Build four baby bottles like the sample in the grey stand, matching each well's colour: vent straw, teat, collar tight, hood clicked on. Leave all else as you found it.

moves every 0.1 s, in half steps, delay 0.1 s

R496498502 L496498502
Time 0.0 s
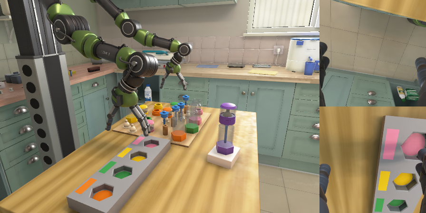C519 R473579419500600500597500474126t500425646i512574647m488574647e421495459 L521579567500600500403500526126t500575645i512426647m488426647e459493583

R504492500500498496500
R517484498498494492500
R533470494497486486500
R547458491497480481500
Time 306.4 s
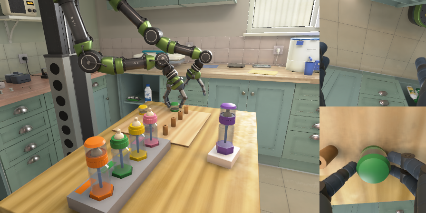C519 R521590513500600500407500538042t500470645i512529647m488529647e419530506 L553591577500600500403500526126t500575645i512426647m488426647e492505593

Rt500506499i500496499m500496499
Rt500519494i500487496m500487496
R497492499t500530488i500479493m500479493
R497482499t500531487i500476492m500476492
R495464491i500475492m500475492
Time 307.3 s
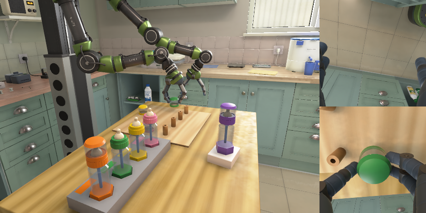C519 R519580507500600500409500542038t500473644i512528646m488528646e417531505 L553591577500600500403500526126t500575645i512426647m488426647e492505593

R460438388500528500500
R458442380499530503500
R455446374499532503500
R456450372499534503500
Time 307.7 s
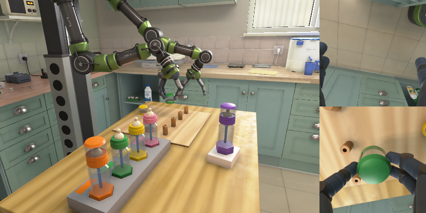C519 R512570487500600501418499557038t500473644i512528646m488528646e413531502 L553591577500600500403500526126t500575645i512426647m488426647e492505593

R456452372500534500500
R456454372500534500500
R455454370498534501500
R455454370499534503500
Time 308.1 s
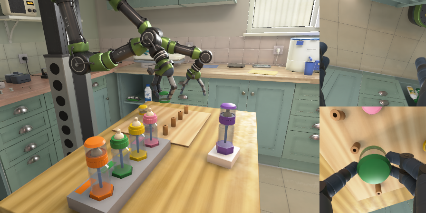C519 R505562465500600501431499572038t500473644i512528646m488528646e413531499 L553591577500600500403500526126t500575645i512426647m488426647e492505593

R454454371499534503500
R454454373498534501500
R456454372498534501500
R454454373500532500500
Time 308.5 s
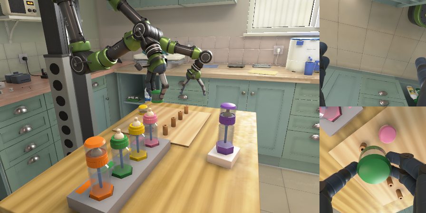C519 R498554443499600502447498585038t500473644i512528646m488528646e417530494 L553591576500600500403500526126t500575645i512426647m488426647e492505593

R455454370500532500500
R454454371500530500500
R454454373499530503500
R454454373499528503500
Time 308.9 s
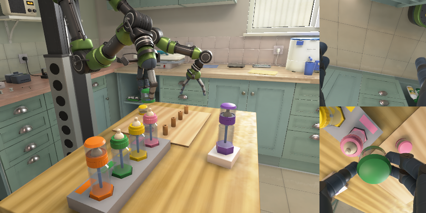C519 R490547421500600502463498593038t500473644i512528646m488528646e423528484 L553591576500600500403500526126t500575645i512426647m488426647e492505593

R456454372498528501500
R455458370500526500500
R454464371500526500500
R454474373500524500500
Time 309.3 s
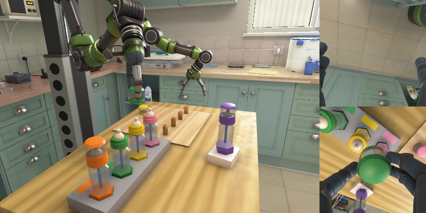C519 R483540398500600503478497598038t500473644i512528646m488528646e428522471 L553591576500600500403500526126t500575645i512426647m488426647e492505593

R456488381498522501500
R462508396498518501500
R469532419498514501500
R478546444
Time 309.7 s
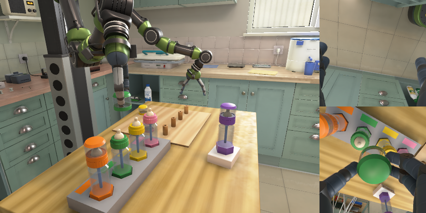C519 R477540381500600503489497599038t500473644i512528646m488528646e429518462 L553591576500600500403500526126t500575645i512426647m488426647e492505593

R486550469499504498500
R493538486
R496522497
hold
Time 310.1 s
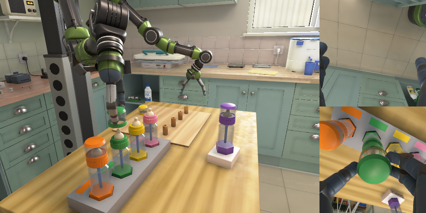C519 R475548375500600504491496600038t500473644i512528646m488528646e428517460 L553591576500600500403500526126t500575645i512426647m488426647e492505593

R499500503498502501500
hold
R499498503
hold
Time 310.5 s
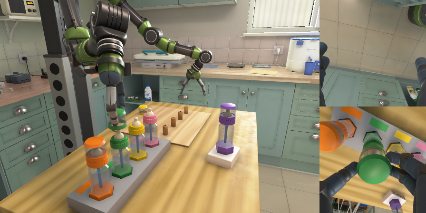C519 R475549375500600503492497600038t500473644i512528646m488528646e428517460 L553591576500600500403500526126t500575645i512426647m488426647e492505593

hold
hold
R498496505
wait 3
R498508505
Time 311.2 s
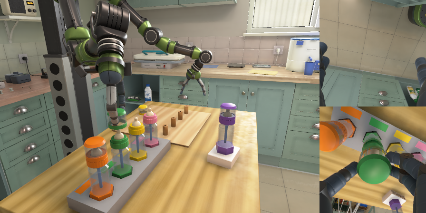C519 R475548375500600503492497600038t500473644i512528646m488528646e428517460 L553591576500600500403500526126t500575645i512426647m488426647e492505593

R498520505
R497532504499500498500
R499536503
R499534503
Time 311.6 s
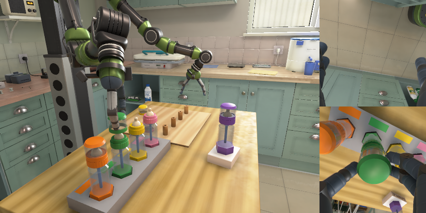C519 R475553375500600503492497600038t500473644i512528646m488528646e427518461 L553591576500600500403500526126t500575645i512426647m488426647e492505593

R497528504
R497520504
R499514503t500529489i500474491m500474491
R499514503
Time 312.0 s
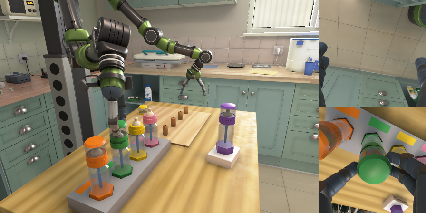C519 R475557375500600503492497600038t500473644i512528646m488528646e426518462 L553591576500600500403500526126t500575645i512426647m488426647e492505593

R499516503
R497518504
R497524504
R497526504
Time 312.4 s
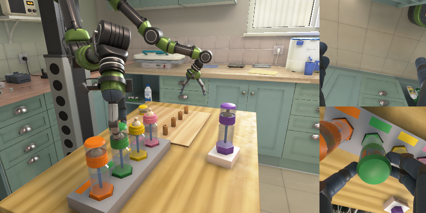C519 R475559375501600502492498600038t500473644i512527646m488528646e426519462 L553591577500600500403500526126t500575645i512426647m488426647e492505593

R499530503
Rt500530488i500475492m500476493
hold
R497520504
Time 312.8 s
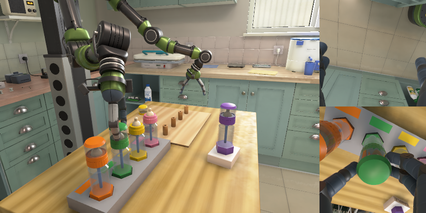C519 R475559375501600501492499600038t500473644i512528646m488528646e426518462 L553591577500600500403500526126t500575645i512426647m488426647e492504593

R497510504
R497500504
R497492504
R497488504
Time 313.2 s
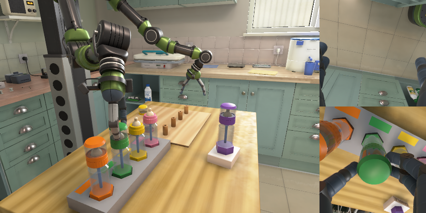C519 R476559375500600502492498600038t500473644i512528646m488528646e426519462 L553591576500600500403500526126t500575645i512426647m488426647e492505593

R497484504
R497484504
hold
hold
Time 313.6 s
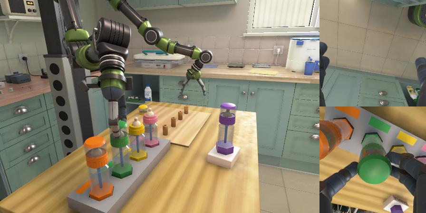C519 R475557375500600503492497600038t500473644i512528646m488528646e426519462 L553591576500600500403500526126t500575645i512426647m488426647e492505593

hold
R498496501
hold
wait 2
R497502504
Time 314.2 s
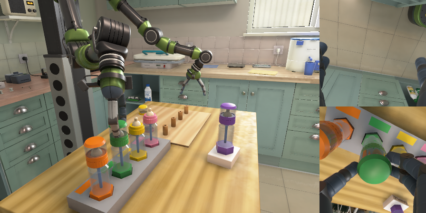C519 R475557375500600503492497600038t500473644i512528646m488528646e426518462 L553591576500600500403500526126t500575645i512426647m488426647e492505593

R499506503
R499508503
R499506503t500522492i500480494m500481494
R497504504t500508498i500493499m500493499
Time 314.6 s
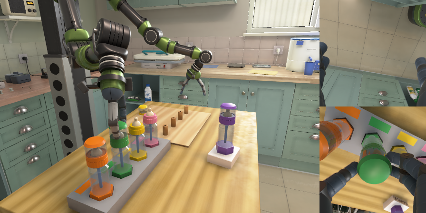C519 R475558375500600503492497600038t500473644i512528646m488528646e426519462 L553591576500600500403500526126t500575645i512426647m488426647e492505593

R497502504t500499500i500501500m500501500
Rt500498500i500502500m500502500
Rt500497500i500503500m500503500
Rt500497500i500504500m500504500
Rt500494501i500506500m500506500
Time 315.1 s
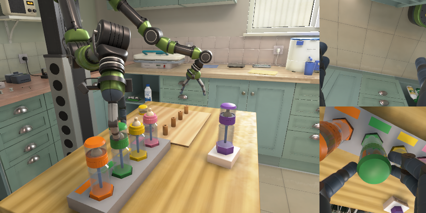C519 R475559375500600503492497600044t500469644i512531647m488531646e426519462 L553591576500600500403500526126t500575645i512426647m488426647e492505593

Rt500494501m500504500
R499498503t500496501i500503500
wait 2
R499496503
R499494503
hold
